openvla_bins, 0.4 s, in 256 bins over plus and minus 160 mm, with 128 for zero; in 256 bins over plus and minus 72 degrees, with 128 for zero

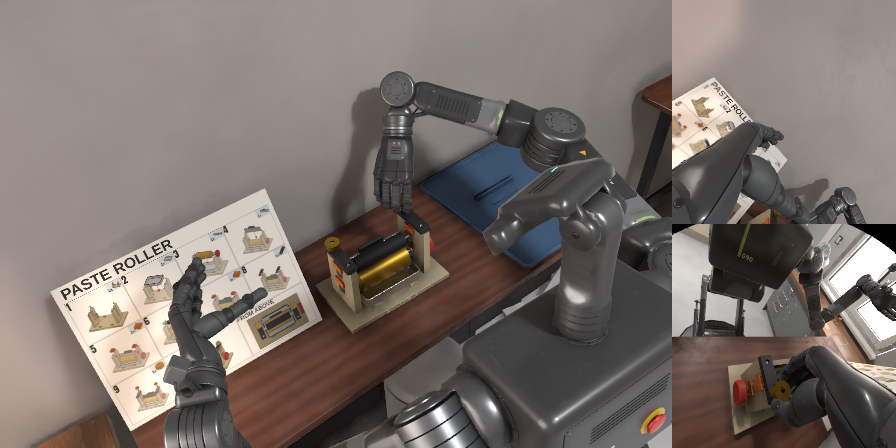R 141 -48 1228, 12 71 69, -18 70 -69, 21, tips 14 28 124, 21 66 125, 3 64 125, -13 60 122, -27 62 109. L -159 82 870, 51 -68 53, 85 31 -42, 96, tips 15 12 123, 21 -106 124, 4 -106 125, -13 -107 122, -28 -104 102. Base. Camera 1002, -11 -71 -69

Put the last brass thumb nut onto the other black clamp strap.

128 130 129 128 128 128 19 128 128 128 128 128 128 128 128 128 128 128 128 128 128 128 128 128 128 128 128 128 255 128 128 128 128 128 128 128 128 128 128 128 128 128 128 128 128 128 128
